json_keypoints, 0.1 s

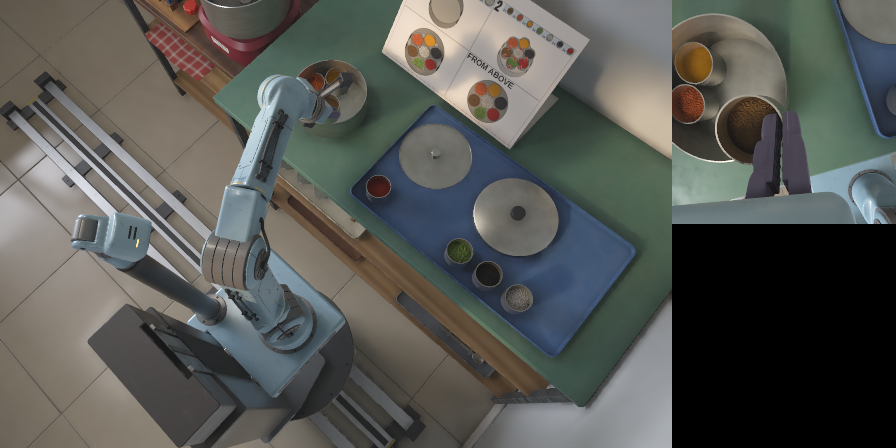R 462 164 133, 54 -11 -83, -16 -99 3, 3. Base. Camera 54 -316 1166, 20 27 -94, 69 -73 -6
{"arm": {"points": [397.0, 176.6, 233.1, 464.0, 175.2, 132.9, 460.3, 152.2, 133.5]}, "base": [0.0, 0.0, 0.000]}

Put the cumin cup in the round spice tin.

{"arm": {"points": [399.3, 219.4, 232.1, 466.1, 222.0, 131.9, 464.7, 202.1, 132.5]}, "base": [0.0, 0.2, 0.000]}
